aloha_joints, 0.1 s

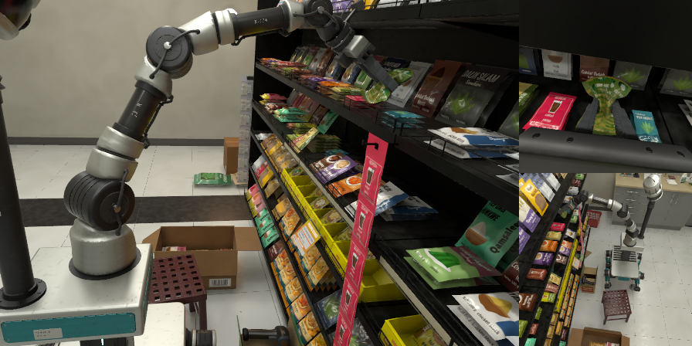R joints 47 27 -50 58 19 49 2, 144 -709 1206, 0 -81 -59, -100 1 0, 33. Torso joints 15. Camera -768 -196 1311, 92 -19 -35, -18 -98 6
[0.824, 0.474, -0.870, 1.010, 0.338, 0.856, 0.034, 0.26, 0.015]

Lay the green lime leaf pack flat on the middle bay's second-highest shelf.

[0.870, 0.512, -0.836, 0.990, 0.367, 0.893, 0.012, 0.25, 0.015]
